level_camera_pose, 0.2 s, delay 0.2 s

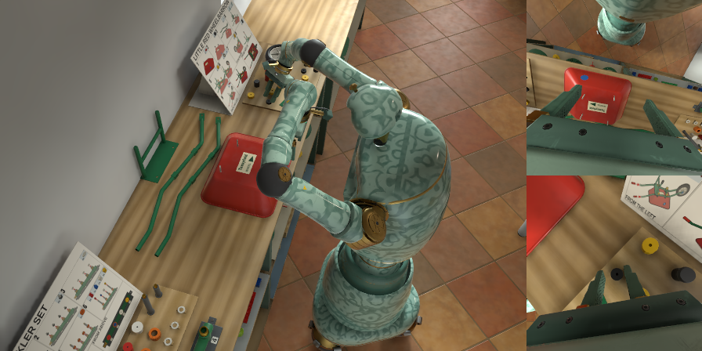R 29 1528 1527, -38 87 -32, -62 1 78, 34. L 107 1259 1059, 0 100 0, -29 0 -96, 110. Base. Camera 2391, 0 80 59, 100 0 0
R507882632462587468438501578034 L527815515500600500471500404110 B500500500

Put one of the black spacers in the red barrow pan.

R507887632462587468437500578000
